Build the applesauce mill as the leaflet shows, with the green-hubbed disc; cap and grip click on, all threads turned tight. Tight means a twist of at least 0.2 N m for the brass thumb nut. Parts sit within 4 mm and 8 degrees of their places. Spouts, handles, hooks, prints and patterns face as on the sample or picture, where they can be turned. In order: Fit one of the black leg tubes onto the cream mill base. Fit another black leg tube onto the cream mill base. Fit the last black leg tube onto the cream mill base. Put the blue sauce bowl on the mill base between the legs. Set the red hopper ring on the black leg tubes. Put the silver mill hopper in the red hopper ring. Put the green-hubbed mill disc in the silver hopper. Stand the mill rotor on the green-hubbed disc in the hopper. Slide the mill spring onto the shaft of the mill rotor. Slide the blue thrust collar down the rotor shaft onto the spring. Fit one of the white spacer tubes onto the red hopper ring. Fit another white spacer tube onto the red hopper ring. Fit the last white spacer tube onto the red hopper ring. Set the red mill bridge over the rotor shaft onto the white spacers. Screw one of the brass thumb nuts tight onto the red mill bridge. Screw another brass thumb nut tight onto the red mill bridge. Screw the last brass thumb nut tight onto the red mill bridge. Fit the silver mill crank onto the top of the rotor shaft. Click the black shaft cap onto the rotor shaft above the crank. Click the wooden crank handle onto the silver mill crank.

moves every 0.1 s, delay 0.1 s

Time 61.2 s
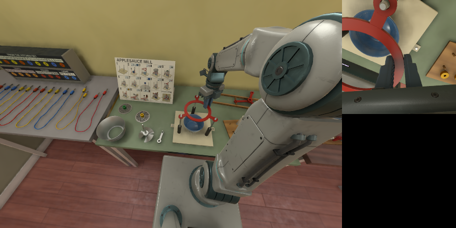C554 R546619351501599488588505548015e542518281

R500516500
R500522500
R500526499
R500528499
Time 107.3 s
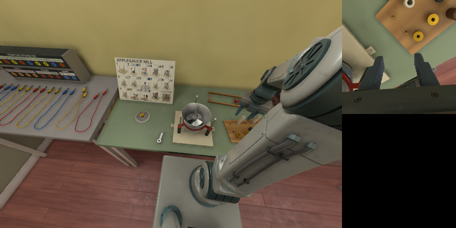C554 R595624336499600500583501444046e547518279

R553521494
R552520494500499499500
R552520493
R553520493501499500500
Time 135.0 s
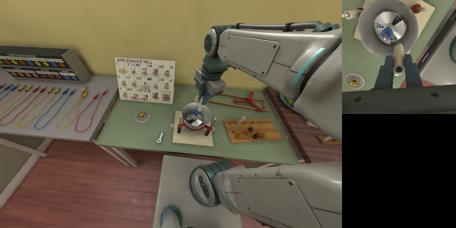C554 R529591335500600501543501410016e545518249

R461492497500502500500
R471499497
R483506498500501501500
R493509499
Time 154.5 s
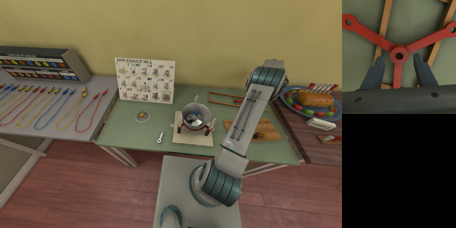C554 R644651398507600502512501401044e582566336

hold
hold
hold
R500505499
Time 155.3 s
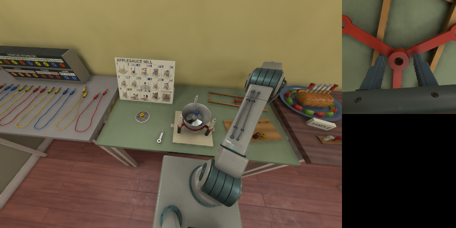C554 R644657398507600502512501401044e582567337

hold
hold
R500500500501500500475
hold
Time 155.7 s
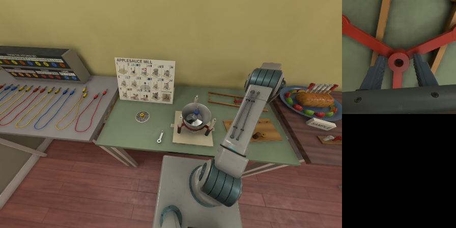C554 R644657398507600502512501401039e582567337

hold
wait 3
R500494500
R500487500
R499474499
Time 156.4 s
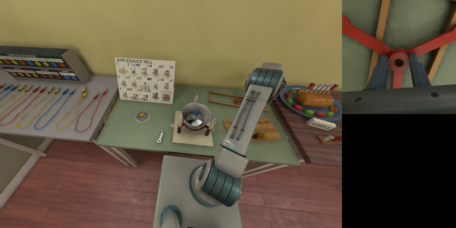C554 R644657398507600502512501401031e582567336

R496463498
R488454494499498500500
R480450490499497500500
R470453485500497501500
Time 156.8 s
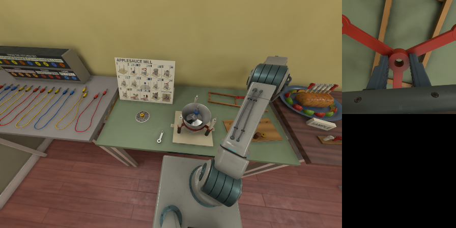C554 R640641396507600502514501401031e577556332

R461459481500496501500
R455468478499495501500
R451474477499494501500
R449479476499494501500
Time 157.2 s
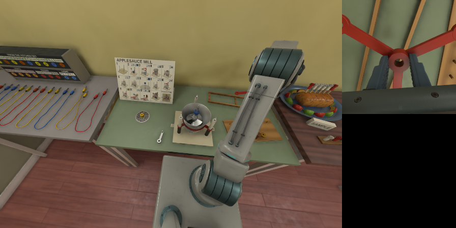C554 R625625388506600502520501402031e565540321

R448480475499494501500
R447480475499494502500
R448480475499494502500
R448480476500494502500
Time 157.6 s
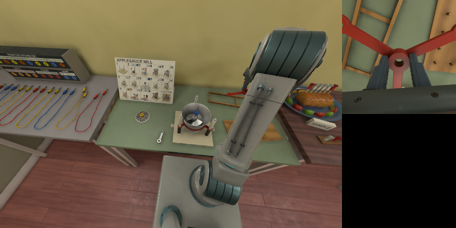C554 R606618379505600502527501404031e556530310

R448480476500494501500
R448480475499494501500
R449480475499494501500
R449480476499494502500
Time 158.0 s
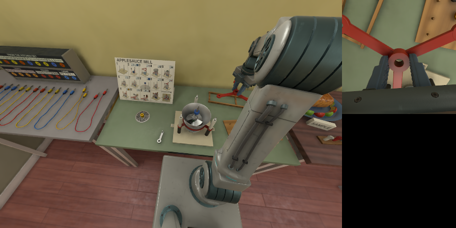C554 R585610369504600503535501406031e547522293

R448479476499494502500
R448479475499494501500
R448480475499494501500
R449480475499494501500
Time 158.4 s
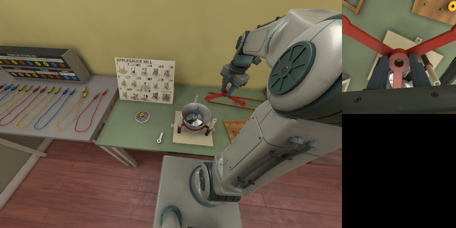C554 R562601358502600502544501410031e542517272

R449481476499494502500
R450483477499494502500
R454489478499494501500
R465504483499495501500
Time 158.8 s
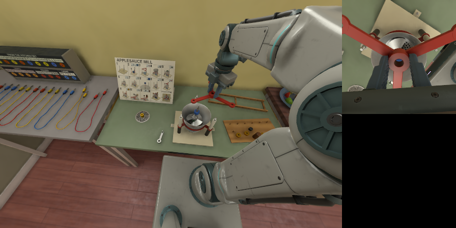C554 R544594349500600501551501414031e541517262

R476517489
R488520495
R495515499
R499508500
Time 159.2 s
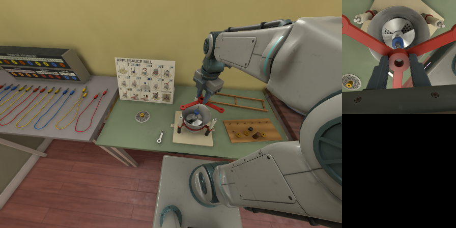C554 R533599343499600500554500416031e541517258

hold
hold
hold
R500504500
R500508501
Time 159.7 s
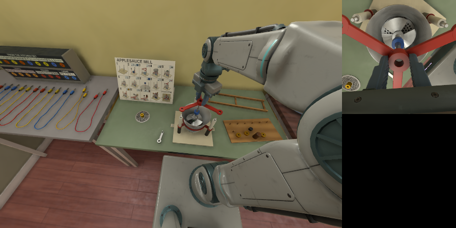C554 R532601343499600500554500416031e541517259

R500511501
R500510501
R500510500
R500509500
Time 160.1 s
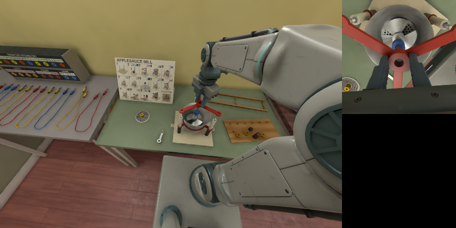C554 R532605344499600500554500416031e541517261

R500509500
R500508500
R500508499
R500508500
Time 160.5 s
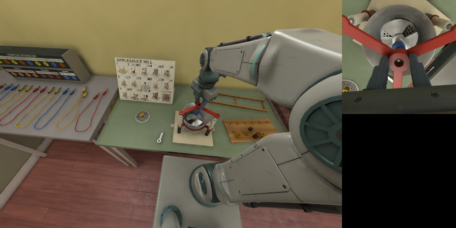C554 R532609344499600500554500416031e540517262

R500508500
R500508500
R500508500
R500508500
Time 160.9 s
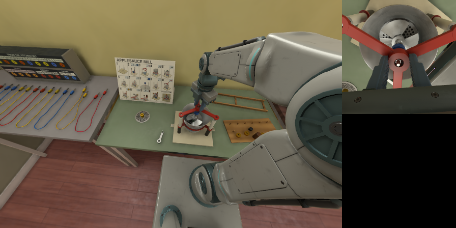C554 R532612344499600500554500416031e540517264

R500507500
R500505500
hold
R500501500
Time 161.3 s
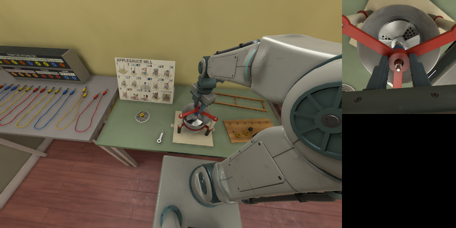C554 R532616344499600500554500416031e540517265

hold
hold
R500501500
R500502500
R500502500
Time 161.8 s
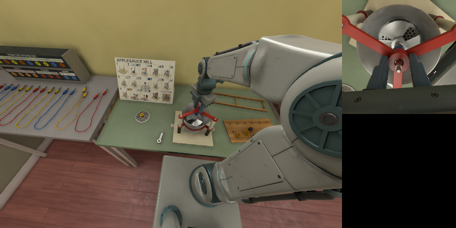C554 R532616344499600500554500416031e540517266

hold
hold
R500500500500499500517
hold
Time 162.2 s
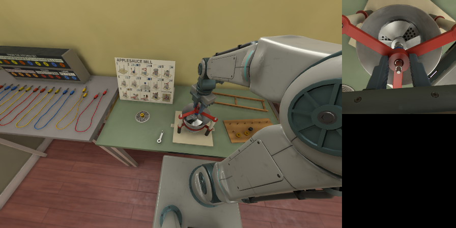C554 R532617344499600500554500416033e540517266

R500500500500500500500
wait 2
R500495500
R500488500
R501477499
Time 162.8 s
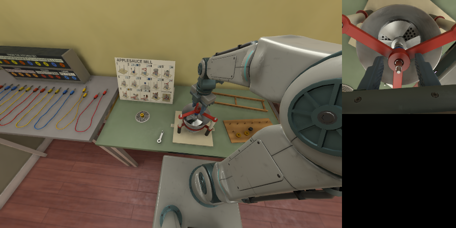C554 R532615344499600500555500416048e540517265

R503470499
R512471498500499500500
R522479497500498500500
R535495495500497500500
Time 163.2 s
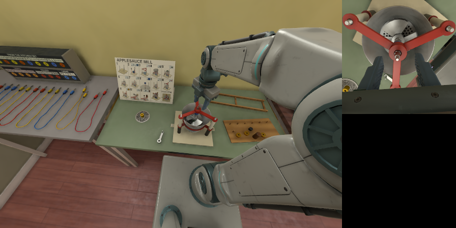C554 R535605343499600500555501417048e541517259

R545510494500497500500
R551520493500496500500
R553522492500496499500
R553522492500496499500
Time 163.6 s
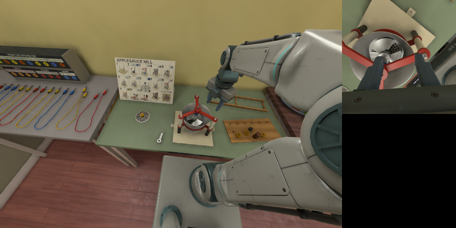C554 R551607341499600500559501419048e542517259

R553522492500496500500
R553522493500496500500
R554522492500496499500
R554522492500496499500
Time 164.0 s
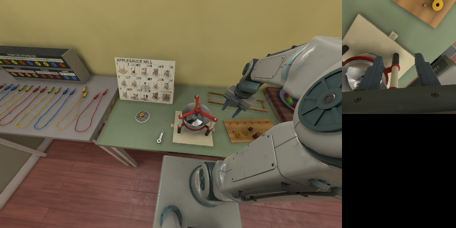C554 R573617338499600501563501423048e543517266

R554522493500496499500
R553522493500496499500
R553522492500496499500
R553522492500496500500
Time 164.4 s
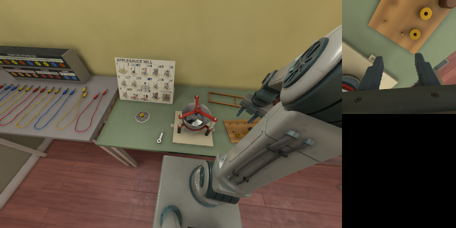C554 R595626335499600500568501426048e547518279

R553522492500496500500
R554522493500496499500
R553522492500496499500
R550526493500496499500
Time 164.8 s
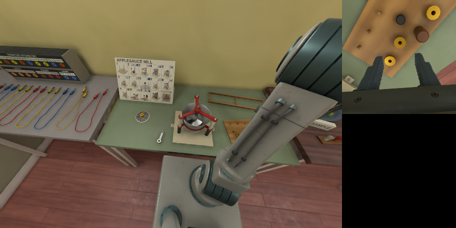C554 R619636332499600500572501431048e561525297

R546530494500497500500
R533533495500498500500
R520533497
R508525499501499499500
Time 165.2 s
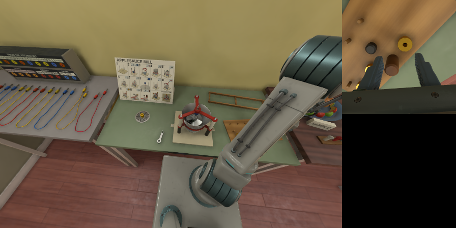C554 R636649329499600500575501433048e574534305

R502516500
R500507499
hold
hold
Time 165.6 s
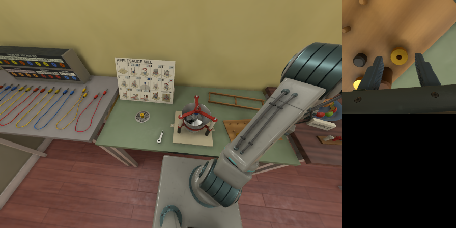C554 R637654329500600501575501434048e577535307

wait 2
R500503500499500500500
R500506500
R500511501
R500513500
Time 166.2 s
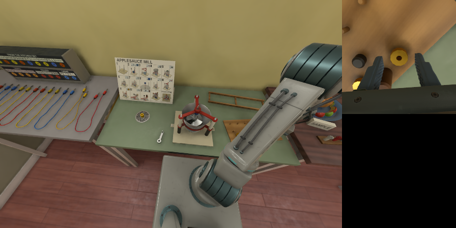C554 R637656329500600500575500434048e578536308

R500512500500501500500
R500507500
R499503500
hold
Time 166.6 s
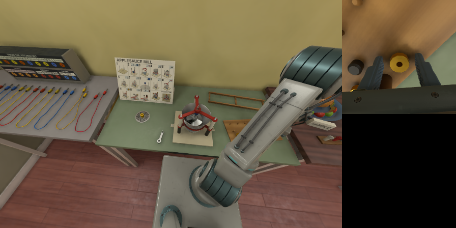C554 R637660329500600500574500433048e579538309

R500500500
R500500500500500500467
hold
hold
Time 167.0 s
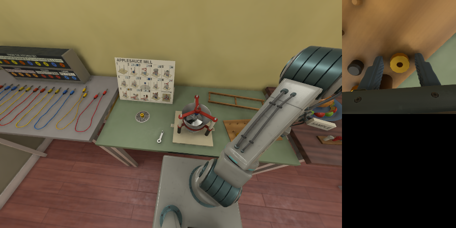C554 R637660329500600500574500433046e579538309

hold
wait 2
R500495500
R500488500
R499476501500499500500
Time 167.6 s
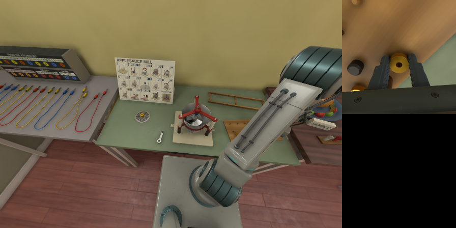C554 R637660329500600500574500433028e579538309

R496466502500498500500
R489456504500497500500
R482452507500495500500
R472454511500491500500
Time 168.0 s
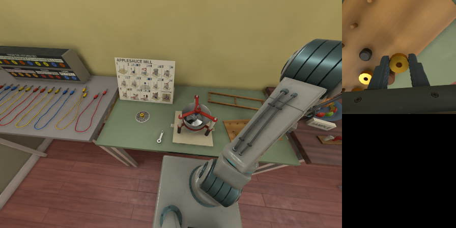C554 R635647330500600500576500435028e572532304

R463459514500488500500
R455467516499487500500
R451474518499486500500
R450479520500485501500
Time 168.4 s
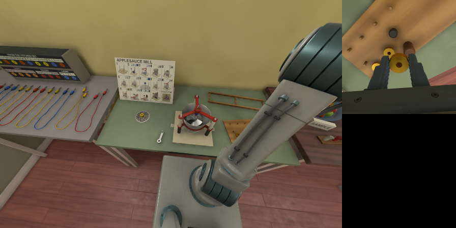C554 R618629336501600500586499449028e556522292

R449480520500484501500
R449481520500484501500
R449481520500484500500
R449481520500485500500
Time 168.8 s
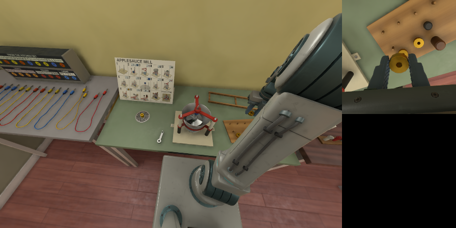C554 R598621344500600500595500470028e549519283

R448480520500485500500
R448480520500484501500
R449480520500484501500
R449481520500484501500
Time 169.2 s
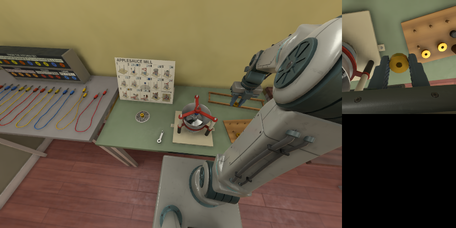C554 R576613352500600500600500492028e544518278

R449481520500485500500
R449481520500485500500
R449480520500484501500
R450481519500485501500
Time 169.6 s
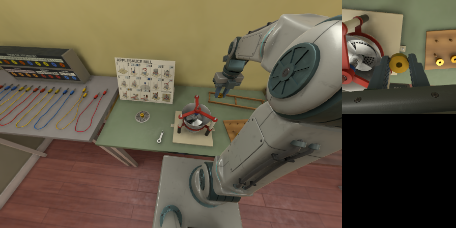C554 R555605360500600500599500514028e541518278

R454483518500486500500
R462490515500488500500
R471498511500491501500
R483506506500495501500
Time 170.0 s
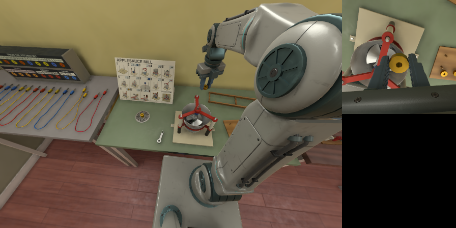C554 R538599367500600499595500532028e539519282

R493509503
hold
hold
R500500500
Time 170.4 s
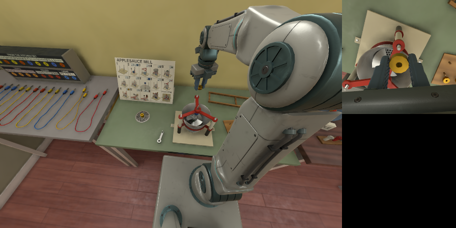C554 R535602368500600499594501535028e539519283

hold
R500500500500496500500
R500500500500477500500
R501500500500456500500
R501500500500444500500
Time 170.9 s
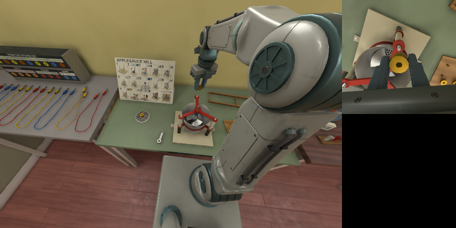C554 R534602368500600500585501553028e539519284

R501500500500442500500
R500499500500442500500
R500499500501442499500
R500499500501442500500
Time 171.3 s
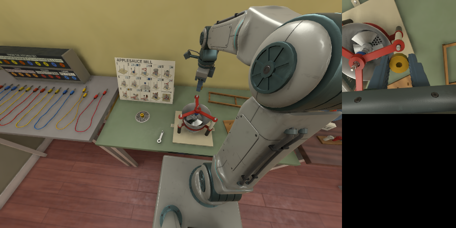C554 R535602368500600500529501596028e539519284

R500500500500441500500
R500500500500442500500
R500500500500442499500
R500499499500442499500
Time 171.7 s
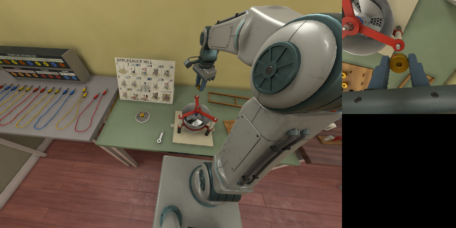C554 R534602368499600501441499581028e540519283

R500500500500445500500
R500503500500463500500
R500507500500482500500
R500513499500492500500
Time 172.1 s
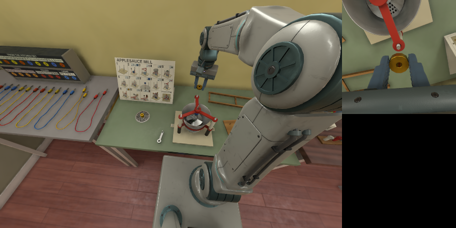C554 R535602368500600501405499533028e540519283

R500518499500492500500
R500518499500492500500
R500516499500493500500
R500512500
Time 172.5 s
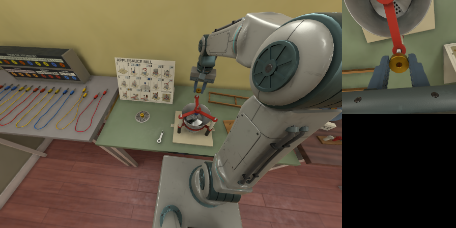C554 R534610368500600501402499520028e540519285

R500510500
R500508500
R500507500
R500507500
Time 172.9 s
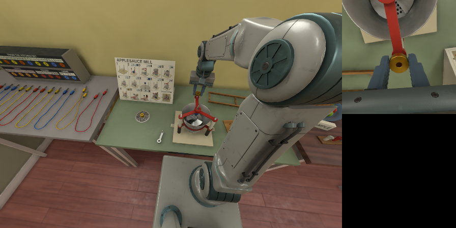C554 R535614368500600501402499518028e540520287

R500506500500503500500
R500503500500523501500
R500501500499544501500
R500500500499556500500
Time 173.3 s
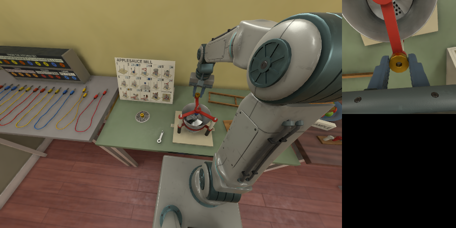C554 R535616368499600501404499529028e540520287

R500500500500559500500
R500500500500559500500
R499500500500559500500
R499500500500559500500
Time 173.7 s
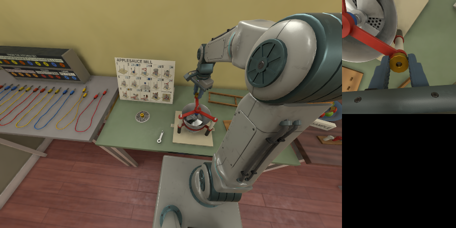C554 R535616368500600500464500593027e539520287

R499500500500560501500
R500500501500559501500
R500500501500559501500e494500501
R500500501500559501500
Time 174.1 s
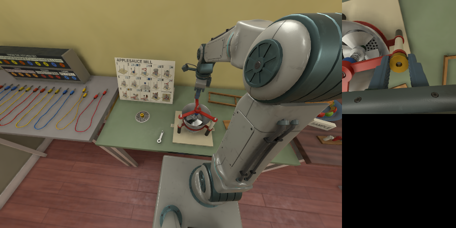C554 R535616368500600500536500593027e539520288

R500500501500559500500
R500500501500559500500
R500500501500560501500
R500500501501560501500
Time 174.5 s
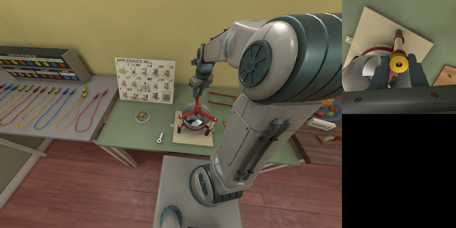C554 R535616368500600500593500536027e537520288

R500500501501559500500
R500501501500559500500
R500501501500559501500
R500501501501559500500
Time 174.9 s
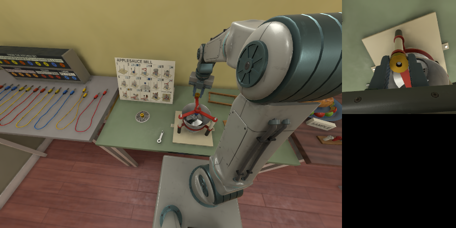C554 R535616368500600500584500446027e536520288

R500501501501559500500
R500501500501559500500
R500501500500559500500
R500501500501560500500
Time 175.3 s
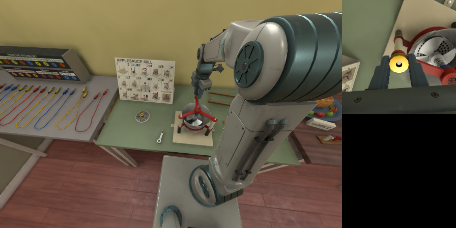C554 R535616368500600500517500401027e535520288

R500501500501560500500
R500501500500559500500
R500501500500559500500
R500501500501559500500
